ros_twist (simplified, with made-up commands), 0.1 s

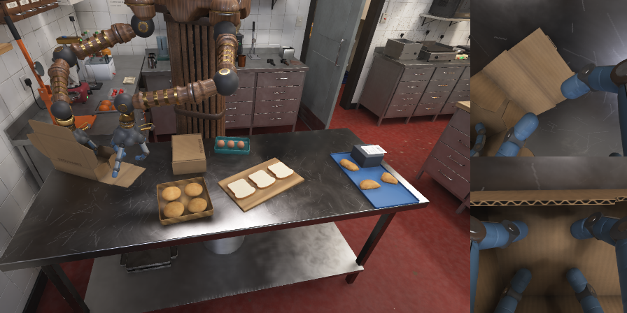R 672 -340 901, 0 0 -100, 74 67 0, 74, tips 0 -47 179, 48 0 179, 1 47 179, -47 0 179. L 682 -24 997, -1 -14 -99, -11 98 -14, 45, tips 0 32 163, 140 0 162, 0 -32 163, -139 0 164. Base. Camera 1481 674 1723, -78 -19 -59, -26 96 4

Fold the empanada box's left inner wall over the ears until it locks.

right_twist: {linear: {x: 0.000, y: 0.000, z: 0.000}, angular: {x: 0.00, y: 0.00, z: 0.00}}
right_gripper: {position: 0.074}
right_thumb: {thumb_x: 0.000, thumb_y: 0.000, thumb_z: 0.000}
right_index: {index_x: 0.000, index_y: 0.000, index_z: 0.000}
right_middle: {middle_x: -0.013, middle_y: -0.004, middle_z: -0.002}
right_ring: {ring_x: 0.000, ring_y: 0.000, ring_z: 0.000}
left_twist: {linear: {x: 0.005, y: -0.004, z: -0.043}, angular: {x: 0.00, y: 0.02, z: -0.08}}
left_gripper: {position: 0.045}
left_thumb: {thumb_x: 0.000, thumb_y: 0.000, thumb_z: 0.000}
left_index: {index_x: 0.000, index_y: 0.000, index_z: 0.000}
left_middle: {middle_x: 0.000, middle_y: 0.000, middle_z: 0.000}
left_ring: {ring_x: 0.000, ring_y: 0.000, ring_z: 0.000}
cmd_vel: {linear: {x: 0.000, y: 0.000}, angular: {z: 0.00}}
